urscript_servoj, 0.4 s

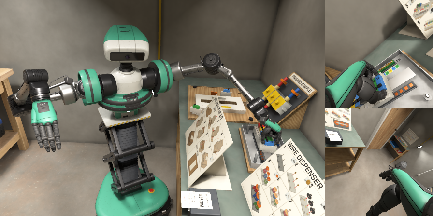R joints 40 84 7 112 86 -94 21, 431 -407 310, 0 0 -100, 100 0 0, 96, tips 15 -12 123, 21 106 124, 4 106 125, -13 107 122, -28 104 102. L joints -44 130 21 70 89 -46 73, 607 550 94, 3 -2 -100, -60 -80 0, 25, tips 14 -19 124, 14 -73 125, 7 -45 63, -10 -43 56, -22 -42 51. Torso joints 235. Base. Camera 1209 -396 826, -77 41 -49, 46 89 3
servoj([0.6957, 1.4725, 0.1263, 1.9523, 1.4946, -1.6447, 0.3683]) # right
rq_move(0) # right
set_thumb([0.015, -0.012, 0.123]) # right
set_index([0.021, 0.106, 0.124]) # right
set_middle([0.004, 0.106, 0.125]) # right
set_ring([-0.013, 0.107, 0.122]) # right
set_little([-0.028, 0.104, 0.102]) # right
servoj([-0.7739, 2.2619, 0.3720, 1.2201, 1.5616, -0.8099, 1.2670]) # left
rq_move(189) # left
set_thumb([0.014, -0.019, 0.124]) # left
set_index([0.014, -0.073, 0.125]) # left
set_middle([0.007, -0.045, 0.063]) # left
set_ring([-0.010, -0.043, 0.056]) # left
set_little([-0.022, -0.042, 0.051]) # left
set_torso([0.235])
set_base([0.000, 0.000, 0.0000])

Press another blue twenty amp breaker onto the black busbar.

servoj([0.7055, 1.4829, 0.1090, 1.9516, 1.5016, -1.6348, 0.3702]) # right
servoj([-0.7965, 2.2651, 0.3722, 1.2143, 1.5560, -0.7932, 1.2794]) # left
rq_move(228) # left
set_thumb([0.016, -0.038, 0.120]) # left
set_index([0.017, -0.055, 0.121]) # left
set_ring([-0.010, -0.042, 0.056]) # left
set_base([0.000, 0.000, -0.0005])
